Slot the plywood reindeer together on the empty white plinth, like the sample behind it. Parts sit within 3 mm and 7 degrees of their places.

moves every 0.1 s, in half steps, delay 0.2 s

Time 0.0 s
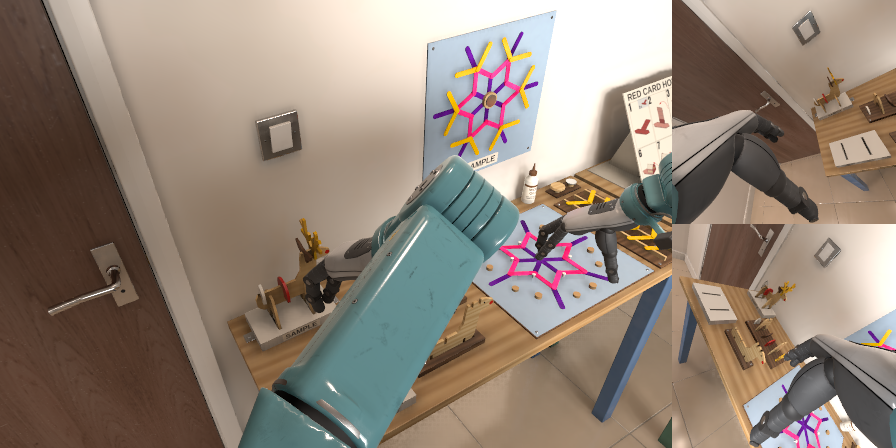C537 R592645406500600500420500560096t515488623i521606624m504606625e681617379 L501604345500600500580500440096t515512623i521394624m504394625e485569267

hold
B504498500
B515492500
B528484500
B540478500
B545474500
B545474500
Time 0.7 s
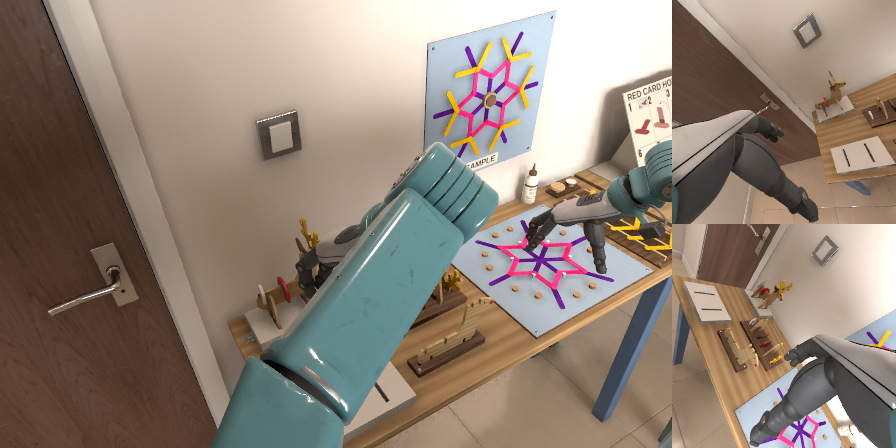C537 R589645415500600500420500560096t515488623i521606624m504606625e678617385 L497604353500600500580500440096t515512623i521394624m504394625e482569273

B539478500
B529485500
B515492500
hold
hold
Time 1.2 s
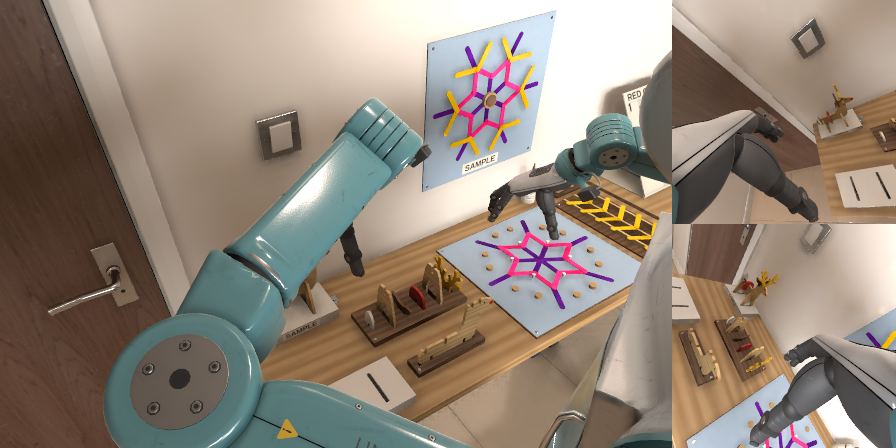C537 R579646438500600500420500560096t515488623i521606624m504606625e668617408 L487605376500600499580499440096t515512623i521394624m504394625e472569296

hold
hold
hold
hold
hold
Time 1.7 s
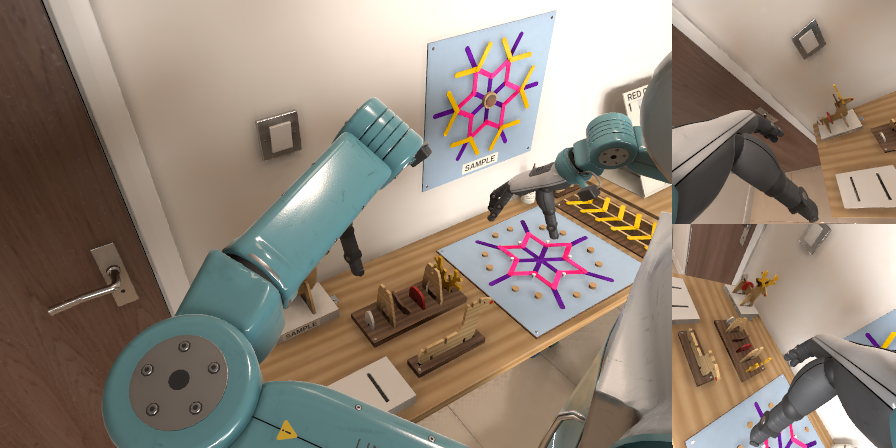C537 R579646437500600500420500560096t515488623i521606624m504606625e667617409 L487605376500600500580500440096t515512623i521394624m504394625e472569297

hold
R498502500 L498502500500502500500
R486506499500492500500t500506501i500494501m500494500 L491512489502508502500
R470512498500484500500t500511501i500489501m500488500 L479522478506518502500
R450520498500476500500t500511501i500488501m500488500 L470532472508524503500
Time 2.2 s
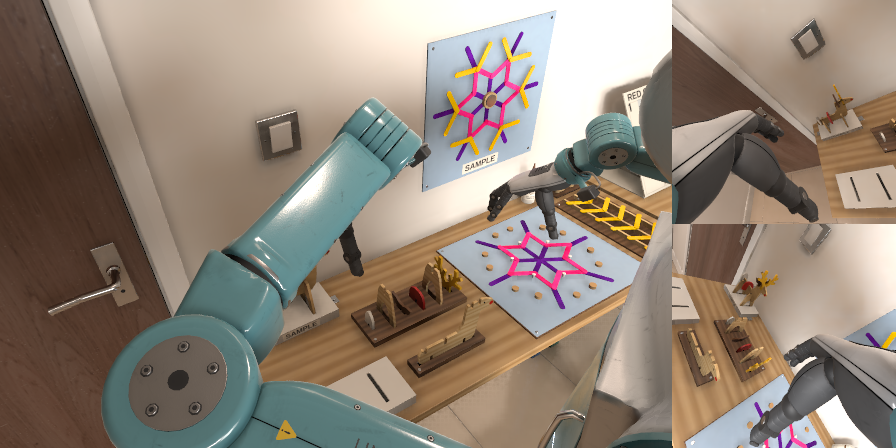C537 R579646437500600500420500560096t515488623i521605624m504606625e667617409 L487605375500600500579500439096t515512623i521394624m504394625e472570297

R434526497500468500500t500512500i500488500m500488500 L466536470508528505500
R428530497500464500500t500512500i500489500m500488500 L466540466508530505500
R430532497500464502500t500512500i500489500m500488500 L465542463508532505500
R432532499500466502500t500513500i500489500m500488500e445500542 L463544461510532505500
R430530499500466502500t500512500i500489500m500488500e436542524 L461544459510534505500
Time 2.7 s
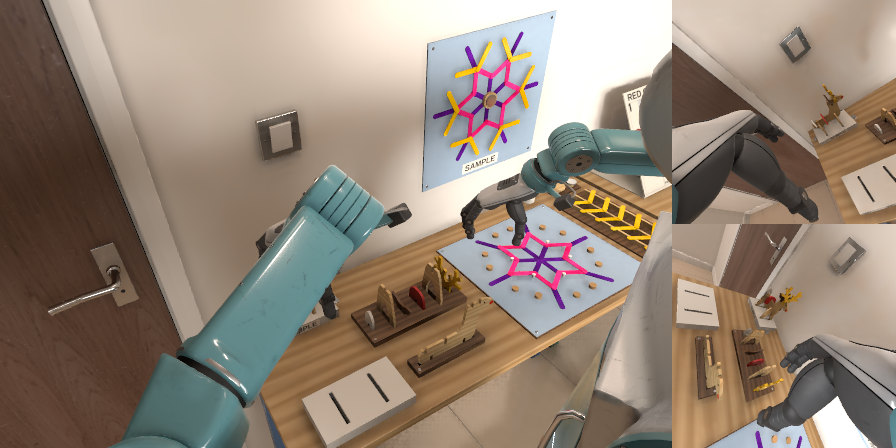C537 R564652436501600500407501537066t515506624i521587626m504588625e660609422 L479614368497600507562507422096t515512623i521394624m504394625e467578281

R428530497500464502500t500510500i500488500m500488500e427564511 L459546459510534505500
R428530497500464500500t500509500i500487500m500488500 L459546461510534505500
R428532495500464500500t500509500i500488500m500488500 L461544461510534505500
R428530497500464502500t500510500i500494500m500495500 L463542463508534505500
R428530497500464502500t500505500i500495500m500495500 L464542465508532505500
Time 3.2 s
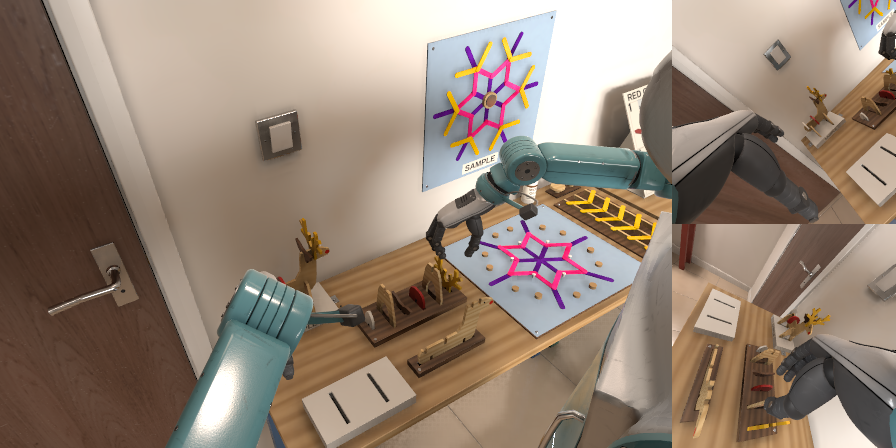C537 R546660436501600500400501506032t515522624i521569626m504569626e643618428 L469625358496599517535517408096t515512623i521394624m504394625e468587257

R430530497500464500500t501508498i500492498m500496499 L466540468508530503500
R430532497502464500500t500501500i500498500m500497500 L468534470508526503500
R430530497502464502500t500505499i500496499m500498499 L474528476506522504500
R434528497500466500500t501515495i499491497m500495498 L485516487504514504500
R440526498500470500500t500501500i500501500m500499500 L494506496
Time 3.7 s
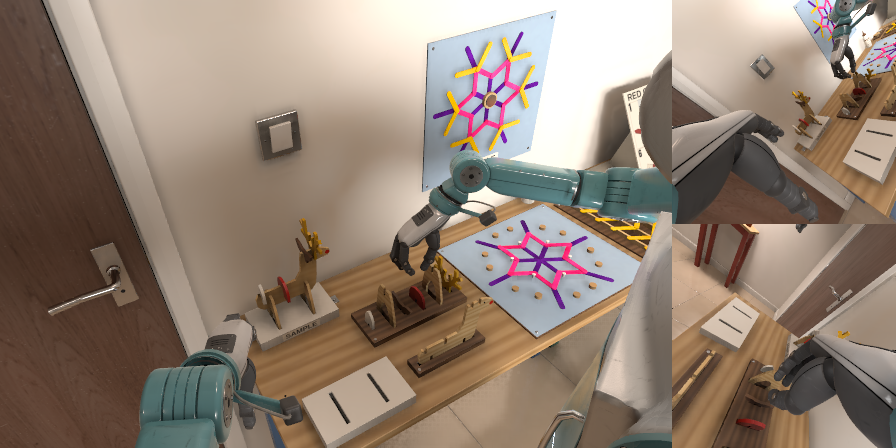C537 R527669435500600500404500473015t516531624i521560625m504562625e620627429 L460635349499597525510525404096t515512623i521394624m504394625e472590244

R454520499502476500500i500505501m500502501 L498500500500500500500
R468514500502484502500t499492503 L500500500
R484508501
R496502500500498500500
hold
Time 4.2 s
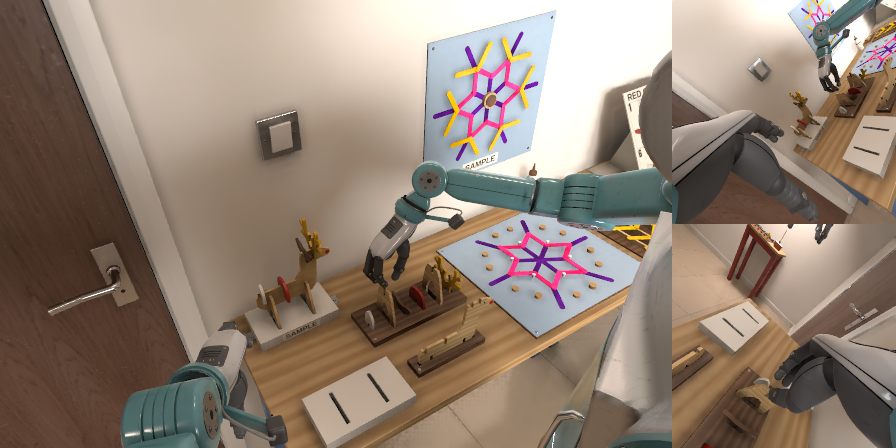C537 R514674434500600500412500453015t515532624i521562625m504562625e601628427 L459637348498597526506526404096t515512623i521394624m504394625e473591242

hold
R500500500
R498506502
R498514504
R496520504
R496524504
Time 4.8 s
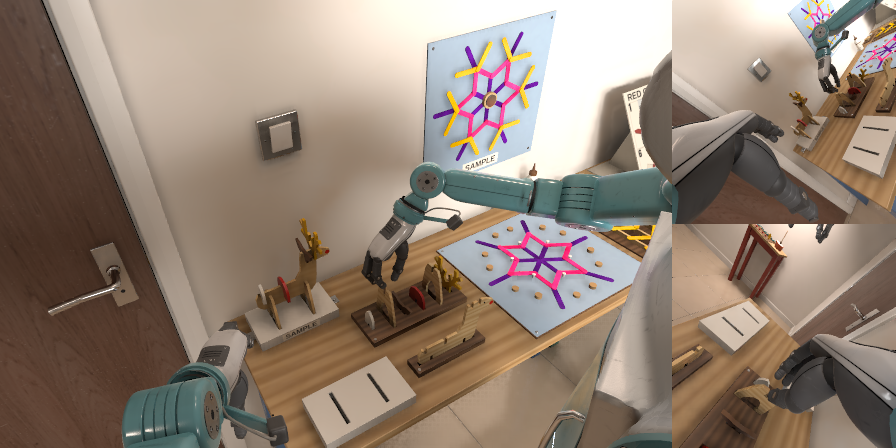C537 R514675434500600500412500452016t515531624i521562625m504563625e601628427 L459637348498597526506526404096t515512623i521394624m504394625e473591242

R496526504
R498530502
R500530500
R502530500
R500526500
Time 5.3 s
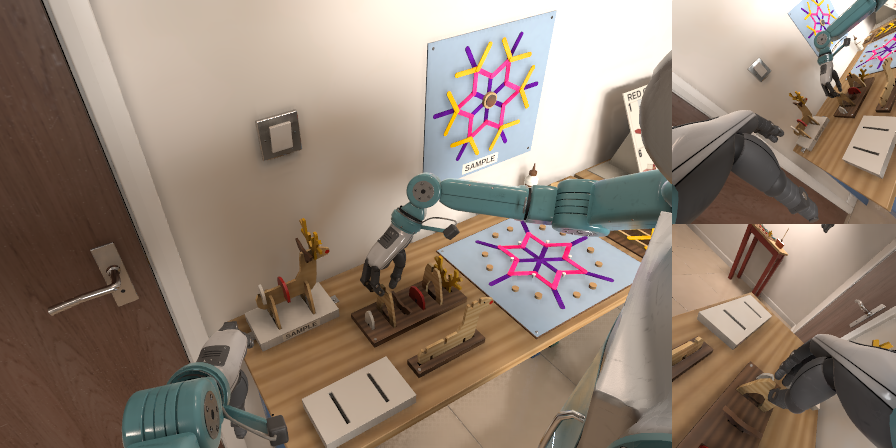C537 R513682435500600500412500453016t515531624i521562625m504563625e599630424 L459637348498597526506526404096t515512623i521394624m504394625e473591242

R500522500
R500516500
R500510500
R500506500
hold
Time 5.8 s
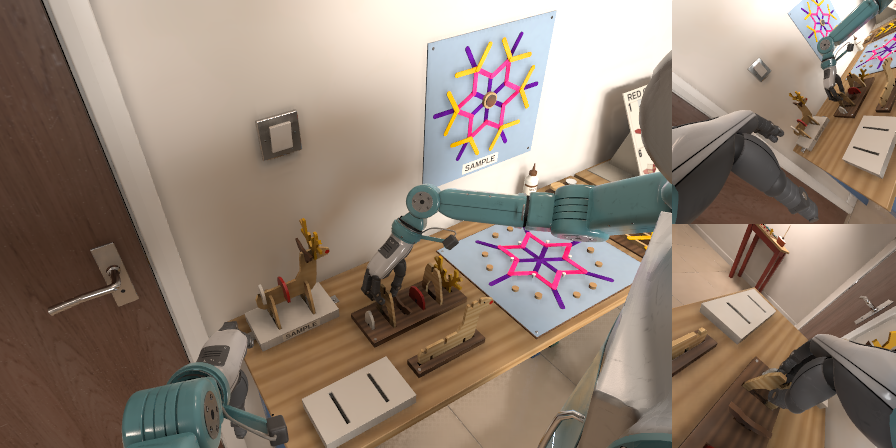C537 R513687435500600500412500453016t515531624i521562625m504563625e598632423 L459637348498597526506526404096t515512623i521394624m504394625e473591242

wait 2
Rt500506500i500495500m500495500
hold
Rt500506500i500495500m500495500
Rt500505500i500495500m500495500
Rt500505500i500495500m500495500
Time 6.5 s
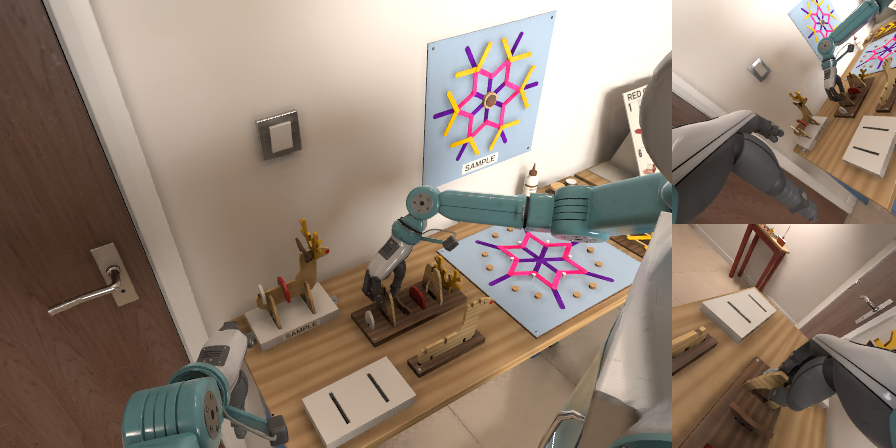C537 R513688435500600500412500453009t515535625i521559625m504559626e598632423 L459637348498597526506526404096t515512623i521394624m504394625e473591242

Rt500500499i500494500m500494500
Rt500504498i500498499m500499499
Rt501510496i500495497m500498498
Rt502517494i499494496m500498497
Ri499493497
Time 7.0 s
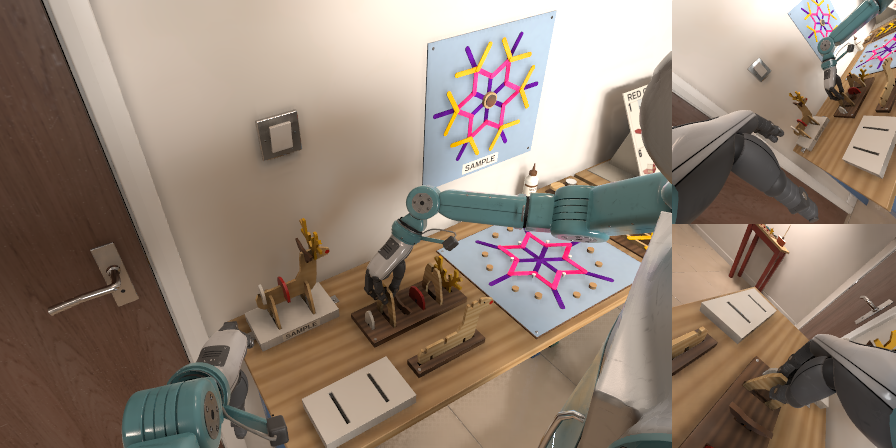C537 R513688435500600500412500453003t515536625i521554626m504555626e598632423 L459637348498597526506526404096t515512623i521394624m504394625e473591242

R500492500t501514495i499492497m500496498
R500480500t501513496
R498460496
R495442490
R486434473
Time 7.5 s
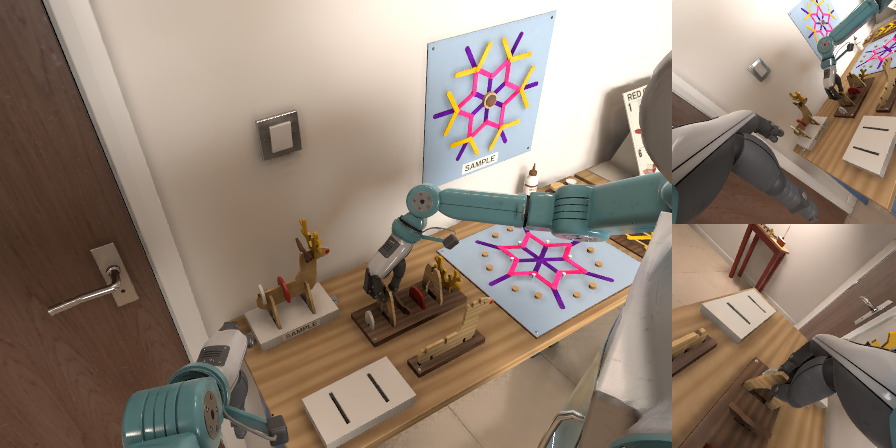C537 R513686435500600500412500453001t515539624i521555625m504556625e598631423 L459637348498597526506526404096t515512623i521394624m504394625e473591242

R475438450
R465450425498500502500
R458464411
R455478403
R451490398
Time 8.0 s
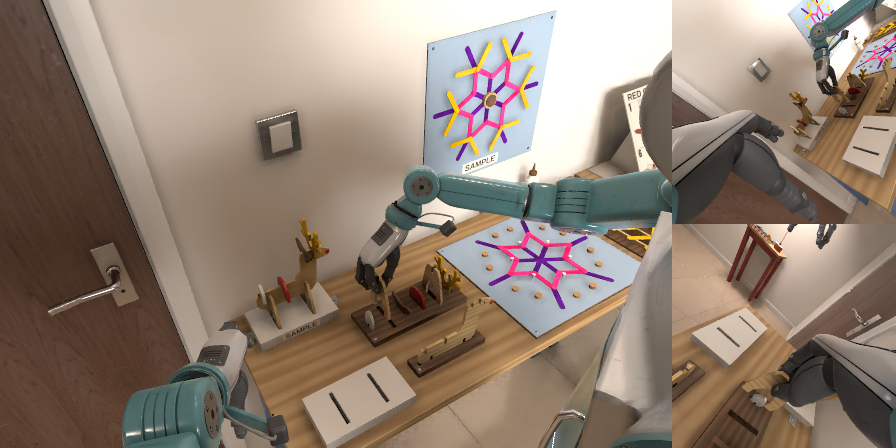C537 R508671425500600500412500453001t515539624i521556625m504556625e598629425 L459637348498597526506526404096t515512623i521394624m504394625e473591242

R451498398
R453504398498500502500
R453510400
R455520403
R460532415500500502500
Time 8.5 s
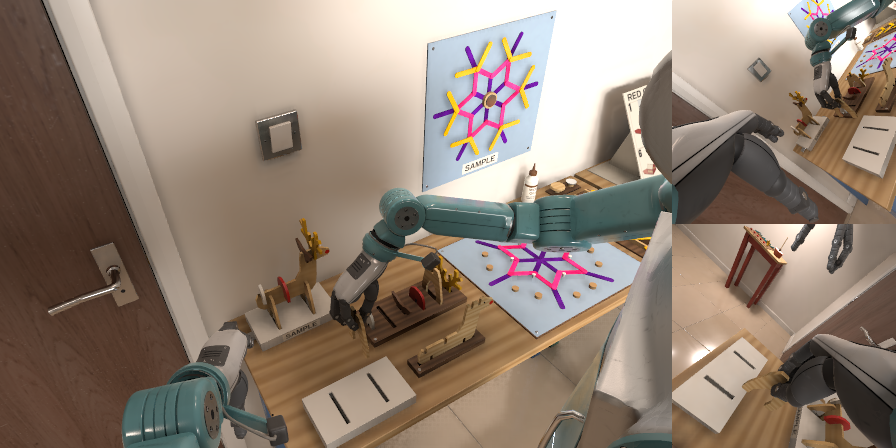C537 R496669399499600499412499453001t515539624i521556625m504556625e587633417 L459637348498597526506526404096t515512623i521394624m504394625e473591242

R470544436
R483546461
R491540481
R496528494
hold
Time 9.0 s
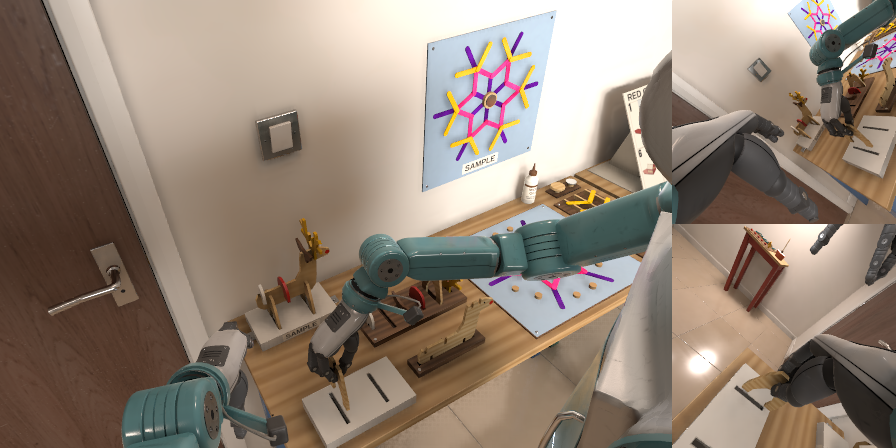C537 R487678379498600499412498453001t515539624i521556625m504556625e578638405 L459637348498597526506526404096t515512623i521394624m504394625e473591242

hold
hold
R502504500502498502500
R502506500
R502508500
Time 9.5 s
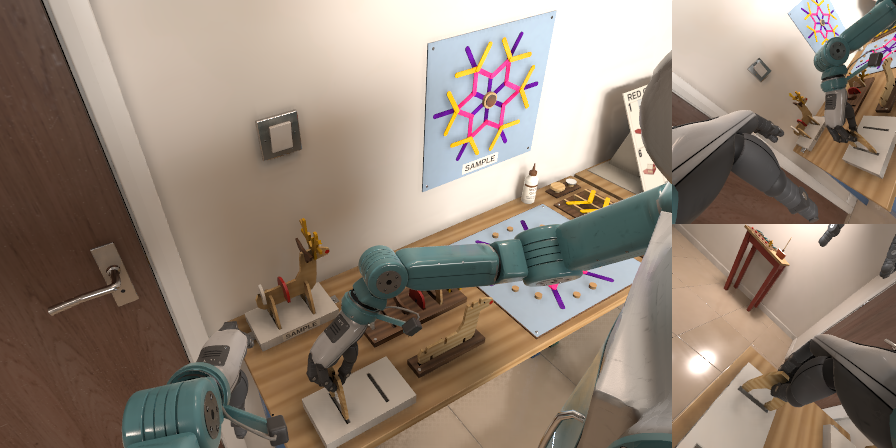C537 R487681379497600499412497452001t515539624i521556625m504556625e578638404 L459637348498597526506526404096t515512623i521394624m504394625e473591242

R500508500
R500510500
R500510500
R500512500
R500514500
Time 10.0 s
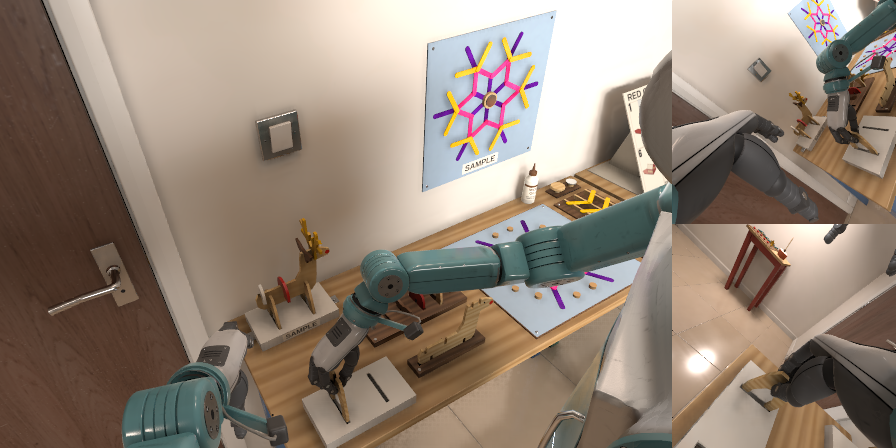C537 R487683379497600500412497452001t515539624i521556625m504556625e579639404 L459637348498597526506526404096t515512623i521394624m504394625e473591242

R500516500
R500516500
R500514498
R500508498
R500504500
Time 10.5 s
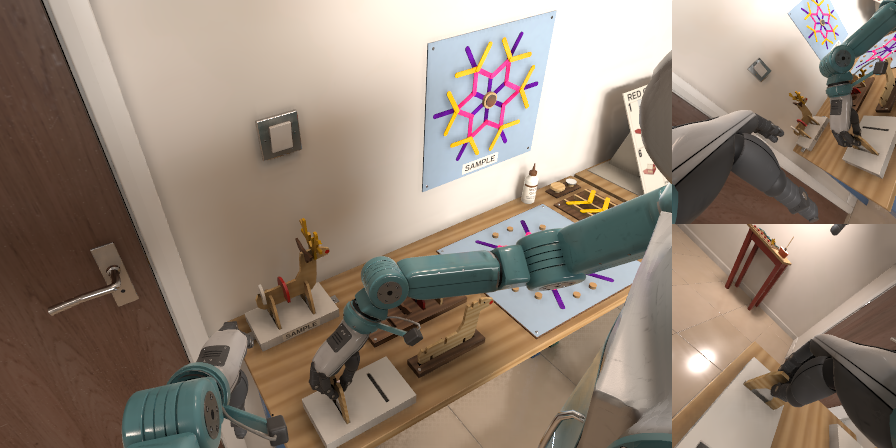C537 R487687379497600500412497452001t515539624i521556625m504556625e579640403 L459637348498597526506526404096t515512623i521394624m504394625e473591242

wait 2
Rt500509497i500493498
Rt500503499i500498499m500499499
Rt500499500i500501500m500501500
Rt500499500m500502500
Rt500498500i500502500m500502500
Rt500498500i500502500m500503500
Rt500494500i500506500m500505500
Ri500504500
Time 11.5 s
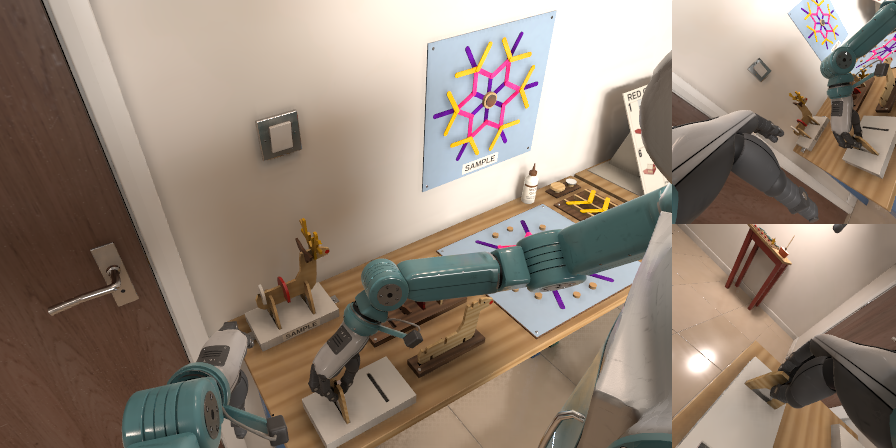C537 R487688379497600500412497452005t515537624i521557626m504558625e579640403 L459637348498597526506526404096t515512623i521394624m504394625e473591242

Ri500503500
hold
R500498500
R500484500
R500468500
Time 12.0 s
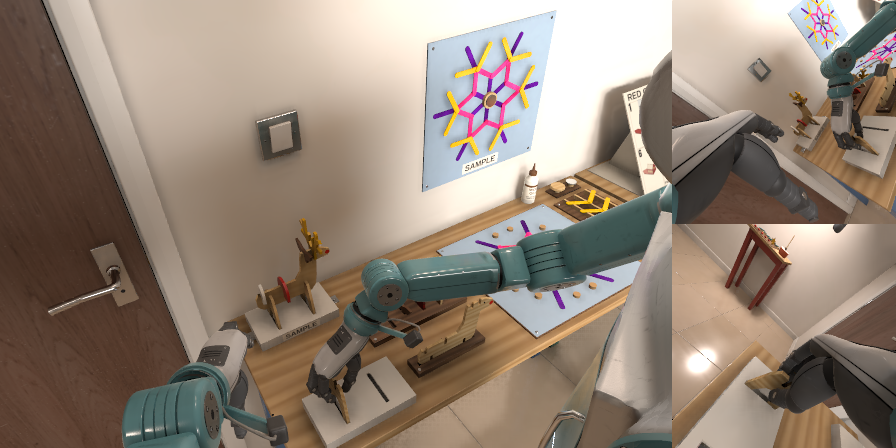C537 R487688379497600500412497452016t515532624i521562625m504563625e579640403 L459637348498597526506526404096t515512623i521394624m504394625e473591242

R500448500
R504438504
R513436519
R526442534
R544454557
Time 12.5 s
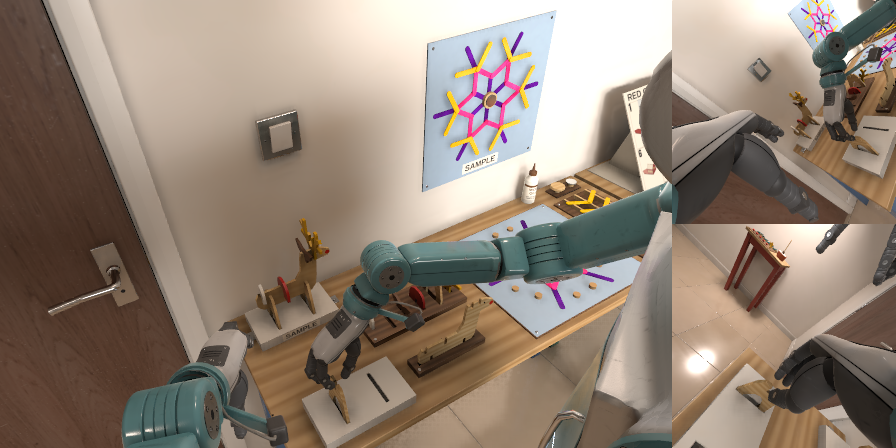C537 R488677379497600500412497452016t515532624i521562625m504563625e579638405 L459637348498597526506526404096t515512623i521394624m504394625e473591242

R557468576500500498500
R566482587
R568492589
R570498591500500498500
R568500591
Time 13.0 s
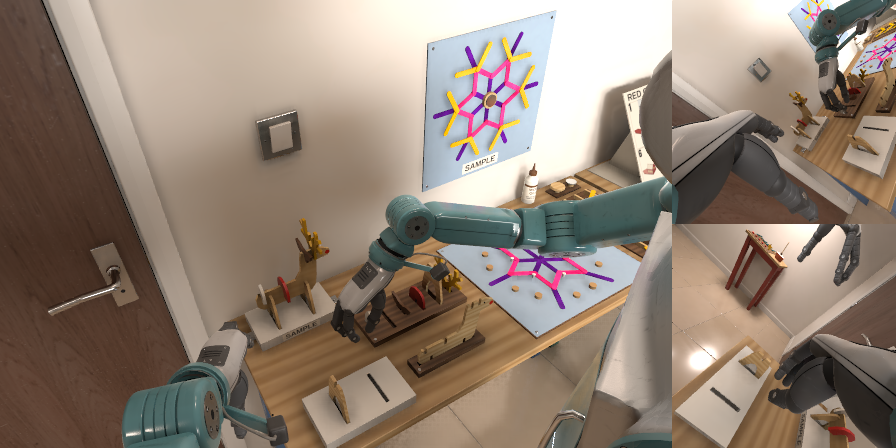C537 R501667397497600500412498452016t515532624i521562625m504563625e589635417 L459637348498597526506526404096t515512623i521394624m504394625e473591242

R568502591
R568502589
R568500589500502498500
R568502591
R570506591
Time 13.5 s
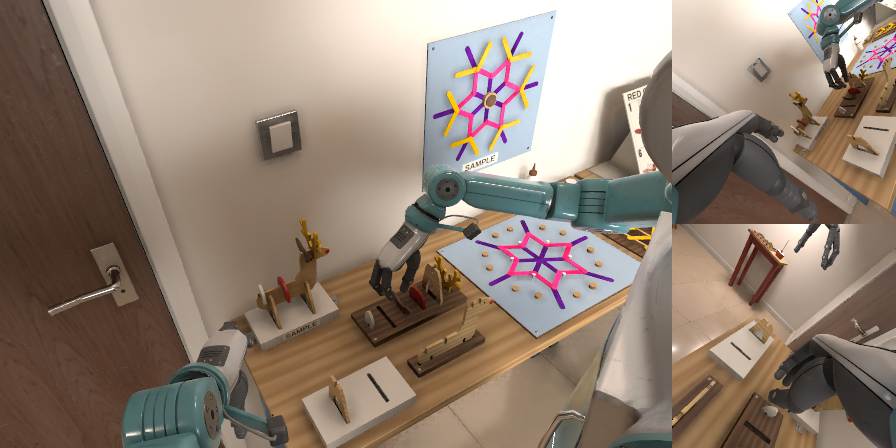C537 R519667421498600500412498452016t515532624i521562625m504563625e608630426 L459637348498597526506526404096t515512623i521394624m504394625e473591242

R568510589500500498500
R562520583
R555534574500500498500
R540548555
R526556532
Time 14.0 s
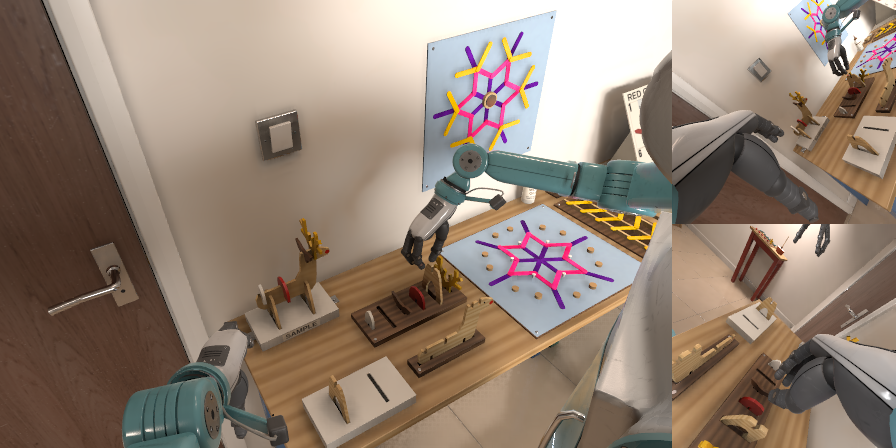C537 R536670444499600500412499453016t515532624i521562625m504563625e621625430 L459637348498597526506526404096t515512623i521394624m504394625e473591242

R511560513
R504556504
R500546500
R500534500
R500518500
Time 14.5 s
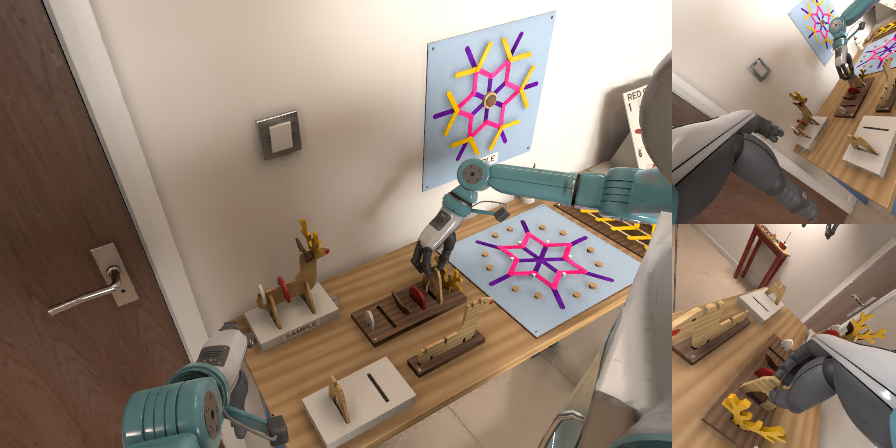C537 R541685450499600500412499453016t515532624i521562625m504563625e621627428 L459637348498597526506526404096t515512623i521394624m504394625e473591242

hold
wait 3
Rt500506500i500495500m501495500
hold
Ri500494500m500495500
Rt500505500i500494500m500495500
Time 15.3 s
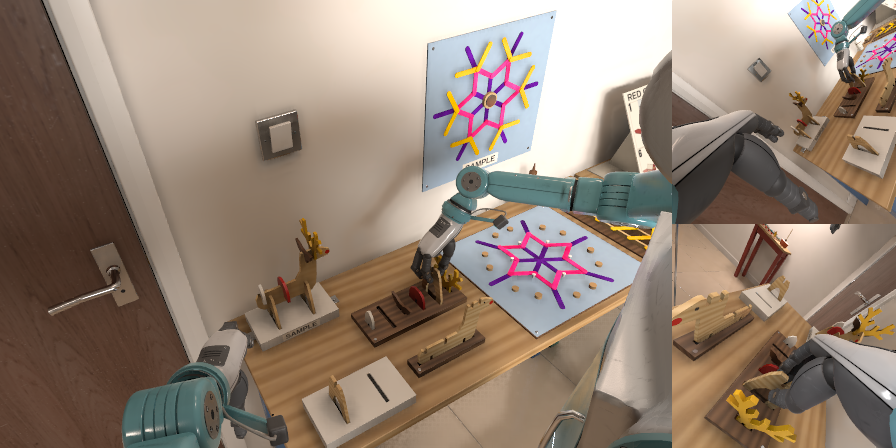C537 R541688450500600500412500453015t515532624i521561626m504562625e620629427 L459637348498597526506526404096t515512623i521394624m504394625e473591242

Rt500504500i500494500m500495500
Rt501500500i500498500m500495500
Rt501504498i500496498m500499499
Rt501510496i500494497m500499498
Rt501516494i499491496m500498497
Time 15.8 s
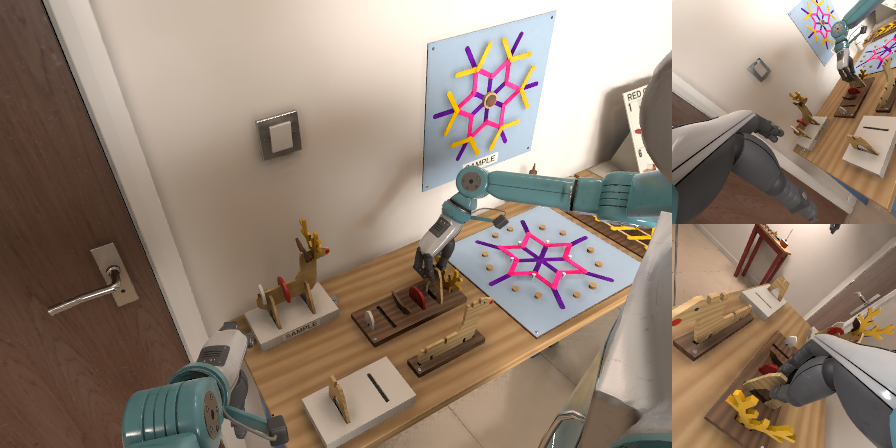C537 R541688450500600500412500453004t515536625i521555626m504555626e620629427 L459637348498597526506526404096t515512623i521394624m504394625e473591242

Rm500497498
R500492500m500496498
R500480500
R498464498
R495446492
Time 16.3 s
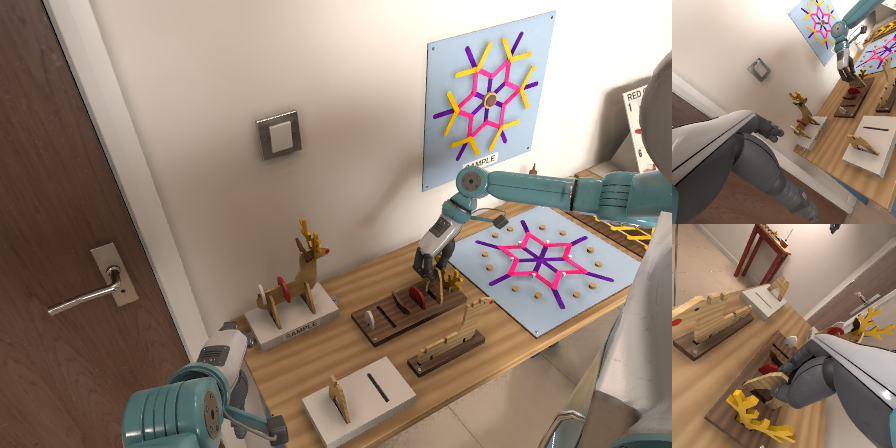C537 R541687450500600500412500453001t515538624i520554625m504555625e621628428 L459637348498597526506526404096t515512623i521394624m504394625e473591242

R486438475
R473438454
R461450433
R452464418498500500500
R446476410
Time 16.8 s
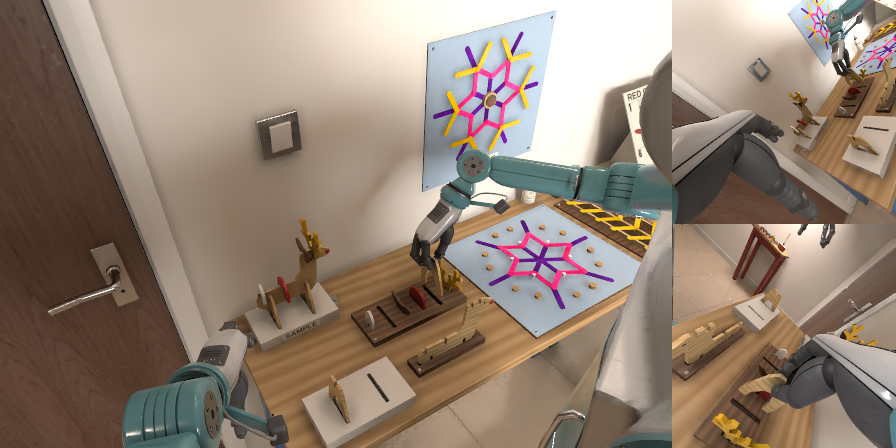C537 R538674445499600500412500453001t515539624i520554625m504555625e622625430 L459637348498597526506526404096t515512623i521394624m504394625e473591242

R447486406
R447494406498500502500
R445498406
R445502406
R445506406500500502500
